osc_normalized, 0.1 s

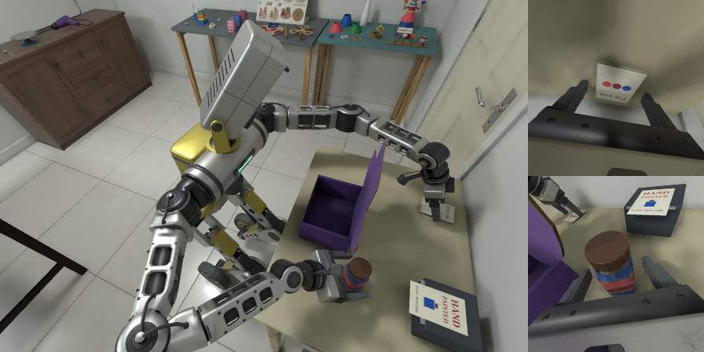R 511 -111 851, 68 56 -47, 64 -77 0, 90. L 681 247 824, 47 1 -88, -3 100 0, 95. Base. Camera 437 -392 1502, -36 54 -76, 86 51 -5

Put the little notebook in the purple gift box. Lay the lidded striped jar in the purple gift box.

[0.012, 0.010, -0.011, 0.000, 0.000, 0.000, -0.64, 0.005, -0.001, -0.016, 0.000, 0.000, 0.000, -0.73, 0.000, 0.000, 0.000]
